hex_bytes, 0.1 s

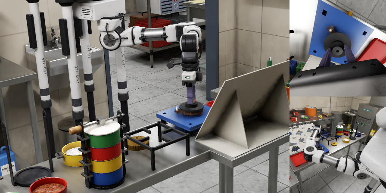R 147 655 1771, 1 100 0, 28 0 96, 40. Camera 760, -2 34 94, 100 5 0

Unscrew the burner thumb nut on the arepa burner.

8008008007FA7FEAA8A1D
